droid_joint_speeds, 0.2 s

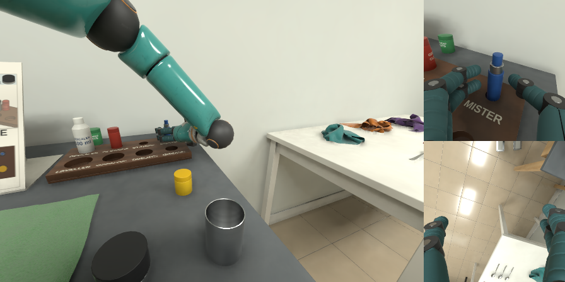R joints 105 66 -53 101 114 -115 -23, 394 -195 1211, 0 0 -100, 0 100 0, 126, tips 0 -75 146, 12 74 147, -12 74 147. L joints 83 58 -117 83 -132 107 61, 447 564 911, -5 98 -17, 100 6 3, 37, tips 0 28 145, 12 -26 147, -12 -26 147. Torso joints 483. Base. Head 46 21. Camera 173 67 1079, 65 67 -35, 72 -70 0

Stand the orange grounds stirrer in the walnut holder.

[0.00, 0.00, 0.00, 0.00, 0.00, 0.00, 0.00, 0.00, 0.000, 0.000, 0.000, 0.000, 0.000, 0.000, 0.000, 0.000, 0.000, 0.00, 0.00, 0.00, 0.00, 0.00, 0.00, 0.00, 0.67, 0.000, 0.000, 0.000, 0.000, 0.000, 0.000, 0.000, 0.000, 0.000, 0.000, 0.000, 0.000, 0.00, 0.00, 0.00]
